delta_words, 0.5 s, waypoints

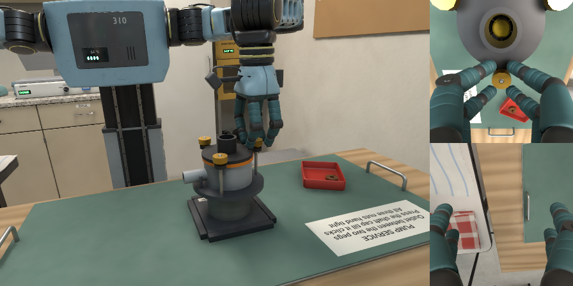R -459 79 423, 0 100 0, 99 0 17, 112, tips 19 -66 131, 19 66 131, -19 66 131, -19 -66 131. L 71 165 492, 0 100 0, -28 0 96, 11, tips 18 14 131, 19 -14 131, -19 -14 131, -19 14 131. Base. Camera 322, -1 33 94, 100 4 0

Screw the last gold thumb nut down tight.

R right 0 L down 1 ccw 70 open 1t500500500i500500500m500500500r500500500 B500500500
